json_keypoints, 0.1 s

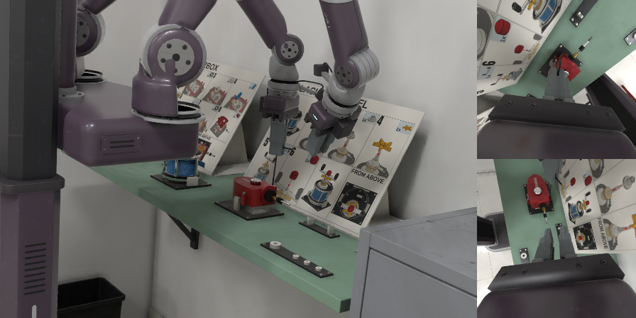R 406 -210 190, 21 57 -79, 97 -6 22, 16. L 433 -55 145, -1 0 -100, -88 -48 1, 2. Base. Camera -615 -1272 511, 59 77 -24, 80 -59 8
{"right": {"points": [380.6, -278.2, 285.6, 388.6, -208.9, 186.4, 423.7, -211.2, 194.2]}, "left": {"points": [433.6, -54.7, 265.1, 422.7, -60.6, 145.3, 442.4, -49.8, 145.0]}, "base": [0.0, 0.0, 0.000]}

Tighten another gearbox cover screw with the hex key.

{"right": {"points": [380.5, -278.3, 285.6, 388.5, -209.0, 186.3, 423.7, -211.3, 194.2]}, "left": {"points": [433.9, -54.2, 262.2, 424.2, -59.7, 142.3, 441.3, -49.4, 142.1]}, "base": [-0.1, 0.0, 0.000]}
